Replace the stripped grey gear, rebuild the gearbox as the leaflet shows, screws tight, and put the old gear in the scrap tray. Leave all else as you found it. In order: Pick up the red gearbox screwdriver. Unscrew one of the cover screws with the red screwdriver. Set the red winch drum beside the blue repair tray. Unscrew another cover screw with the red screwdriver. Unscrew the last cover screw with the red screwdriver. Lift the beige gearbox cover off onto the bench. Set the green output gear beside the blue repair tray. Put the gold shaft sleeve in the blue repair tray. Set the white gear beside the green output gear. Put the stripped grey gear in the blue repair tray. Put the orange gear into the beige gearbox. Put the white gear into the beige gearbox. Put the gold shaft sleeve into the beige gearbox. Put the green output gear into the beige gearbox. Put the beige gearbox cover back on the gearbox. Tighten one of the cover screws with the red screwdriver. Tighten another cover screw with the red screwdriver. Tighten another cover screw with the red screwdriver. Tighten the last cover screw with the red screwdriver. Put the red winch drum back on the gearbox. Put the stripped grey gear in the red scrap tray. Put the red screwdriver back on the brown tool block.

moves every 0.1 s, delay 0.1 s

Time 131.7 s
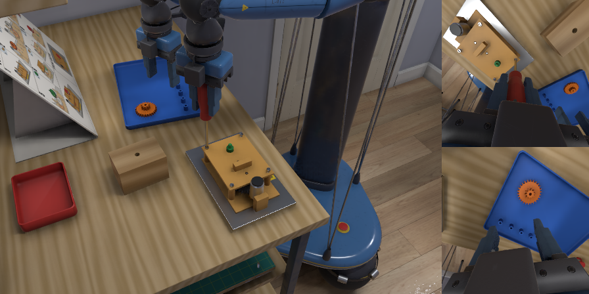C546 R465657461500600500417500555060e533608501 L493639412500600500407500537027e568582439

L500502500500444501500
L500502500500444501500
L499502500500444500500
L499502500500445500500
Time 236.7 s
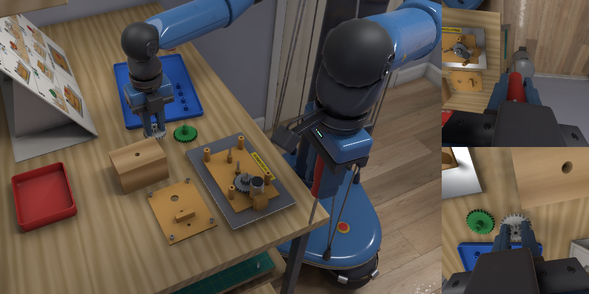C546 R461671430501600500411501454021e517608487 L538625352500600500534500406027e588583412

R497516501
R500512500
R501509500
hold
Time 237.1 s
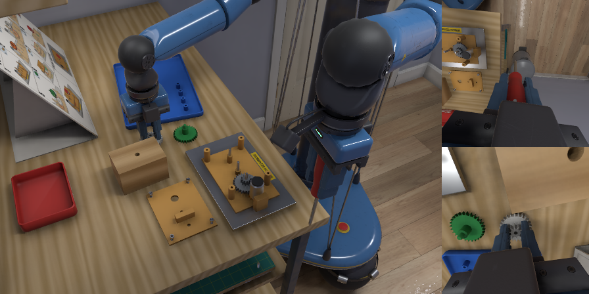C546 R459678431500600500411500455021e515607486 L538625352500600500534500406027e588583412

hold
hold
R500500500500500500521
hold
hold
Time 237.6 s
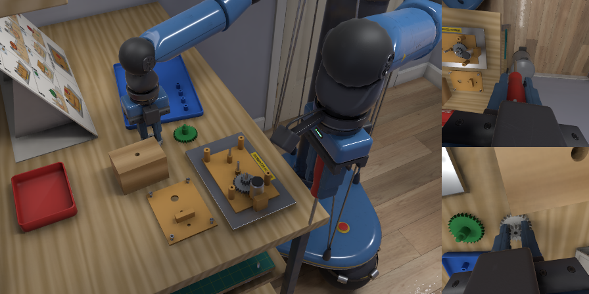C546 R459679431500600500411500455021e515607486 L538625352500600500534500406027e588583412

hold
hold
hold
R500498500
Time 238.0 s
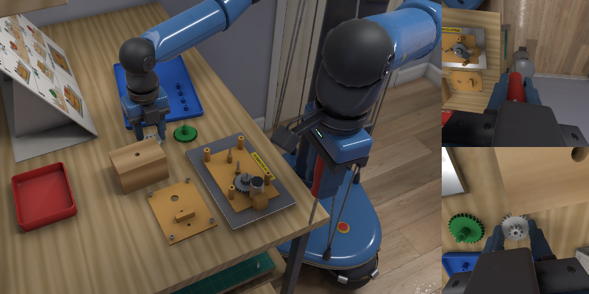C546 R459679431500600500411500455042e515607486 L538625352500600500534500406027e588583412

R500493500
R502486500
R511479498500502500500
R523475494500504500500
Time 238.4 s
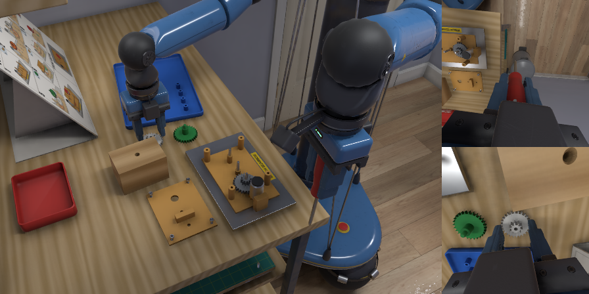C546 R459674430500600500410500456042e516607486 L538625352500600500534500406027e588583412

R538479486500506500500
R550484479500506500500
R553487472
R551488465500500499500
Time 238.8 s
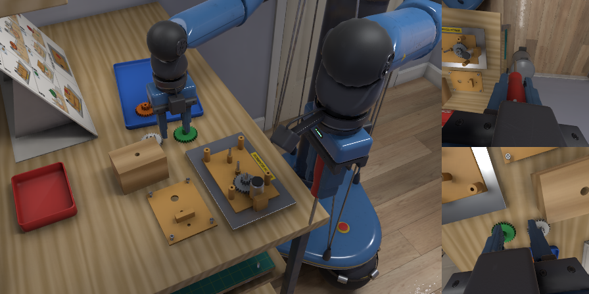C546 R477666423499600500407499463042e522608490 L538625352500600500534500406027e588583412

R548488461500497499500
R547489460500495499500
R547489460500496499500
R547490463500497499500
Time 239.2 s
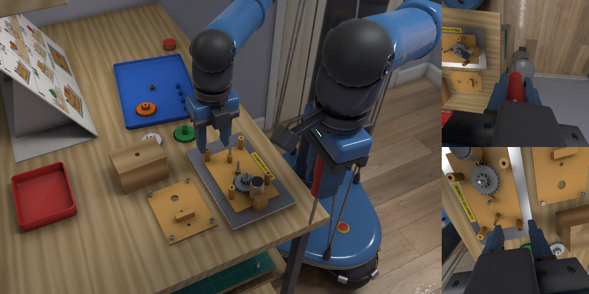C546 R499661406499600500409499458042e522608484 L538625352500600500534500406027e588583412

R539492470500497499500
R527494479
R514496489
hold
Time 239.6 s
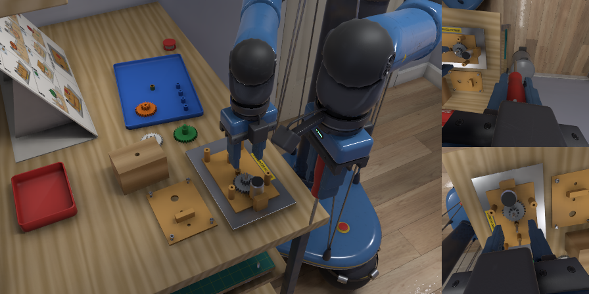C546 R514657394500600500410500456042e524606474 L538625352499600500534500406027e588583412

hold
hold
hold
hold
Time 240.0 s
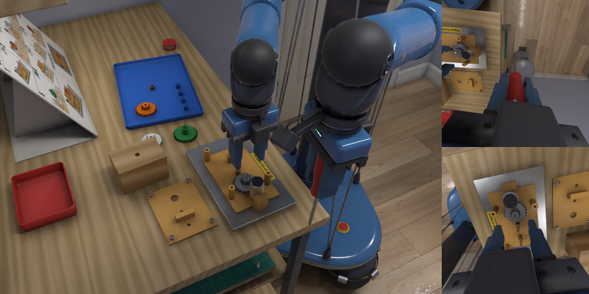C546 R514657394500600500410500456042e524605473 L538625352500600500534500406027e588583412

R501514500
R500528500
R500532500
R500529500
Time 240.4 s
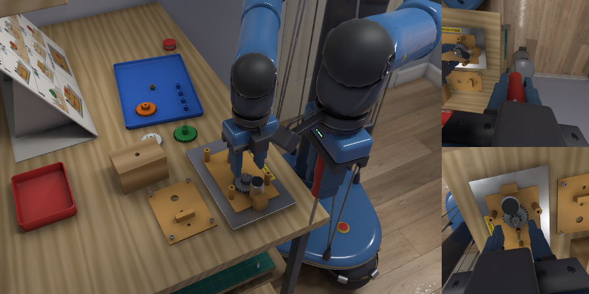C546 R514665394500600500410500456042e524605473 L538625352499600500534500406027e588583412

R500521500
R500512500
hold
R500501501
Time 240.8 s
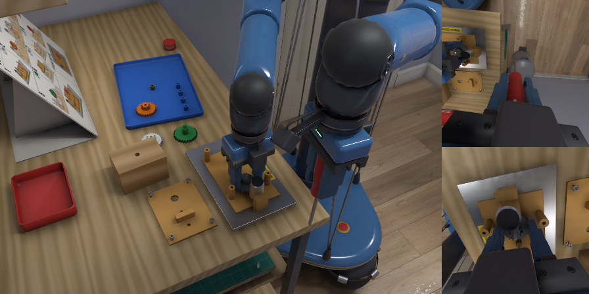C546 R514674394500600500410500456042e524605473 L538625352500600500534500406027e588583412

R500500501500500500460
R500500500500500500460
R500499500500500500460
hold
hold
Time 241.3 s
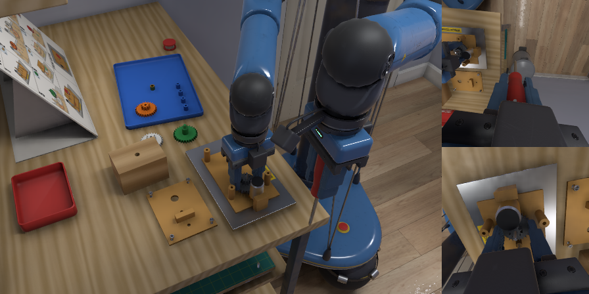C546 R514674394500600500410500456035e524605473 L538625352500600500534500406027e588583412

R501500500500500500472
hold
hold
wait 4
R500485500
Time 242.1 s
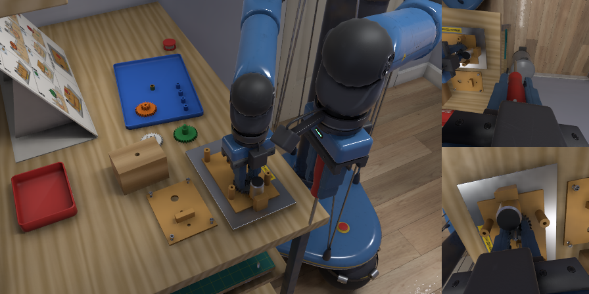C546 R514674394500600500410500456021e524605473 L538625352500600500534500406027e588583412

R500470500
R500463500
R499463502
R495470509
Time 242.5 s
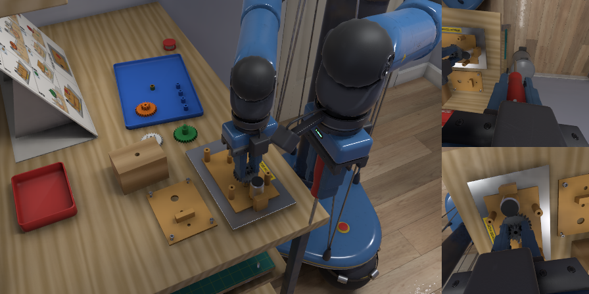C546 R514663394500600500410500456021e524605474 L538625352500600500534500406027e588583412

R488480518
R477494533
R468504545
R464508551
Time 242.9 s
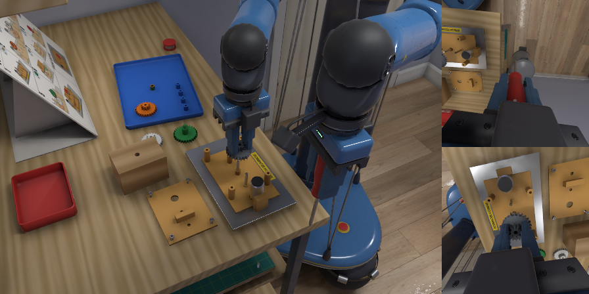C546 R508654402500600500410500456021e523607480 L538625352499600500534500406027e588583412

R464508553
R464507554500500501500
R463507553
R463508552
